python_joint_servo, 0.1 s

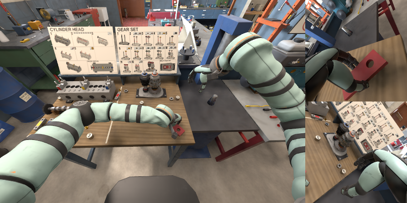R joints 59 59 -21 120 104 -116 76, 486 -199 261, 0 0 -100, 94 34 0, 57, tips 12 5 104, 17 74 106, 3 74 105. L joints 76 20 -79 99 60 -70 72, 413 -130 38, 0 -1 -100, -63 77 0, 38, tips 13 -14 104, 18 -65 105, 3 -65 105. Torso joints 245. Base. Head -1 41. Camera 142 -4 548, 66 -2 -75, -2 -100 0
right.servo_j([1.022, 1.023, -0.361, 2.097, 1.816, -2.025, 1.324])
right.gripper.move(0.057)
right.move_thumb(0.012, 0.005, 0.104)
right.move_index(0.017, 0.074, 0.106)
right.move_middle(0.003, 0.074, 0.105)
left.servo_j([1.330, 0.344, -1.376, 1.725, 1.050, -1.226, 1.252])
left.gripper.move(0.038)
left.move_thumb(0.013, -0.014, 0.104)
left.move_index(0.018, -0.065, 0.105)
left.move_middle(0.003, -0.065, 0.105)
torso.move(0.245)
base.move(0.000, 0.000, 0.000)
head.move(-0.022, 0.720)

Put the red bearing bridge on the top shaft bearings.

left.servo_j([1.349, 0.378, -1.386, 1.686, 1.137, -1.071, 0.975])
left.gripper.move(0.024)
left.move_thumb(0.015, -0.038, 0.098)
left.move_index(0.017, -0.048, 0.101)
left.move_middle(0.003, -0.056, 0.103)
